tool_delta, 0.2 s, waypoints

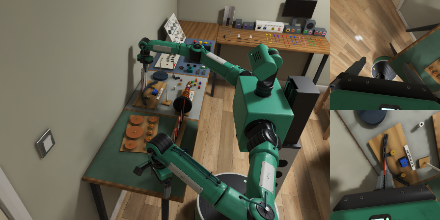R -137 934 1659, 0 100 0, 86 0 -51, 3. L -14 832 594, 0 100 0, -46 0 89, 110. Base. Camera 1116, 0 62 78, 100 -1 0

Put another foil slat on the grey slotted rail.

R500500509500500500498 L500500500 B500500500
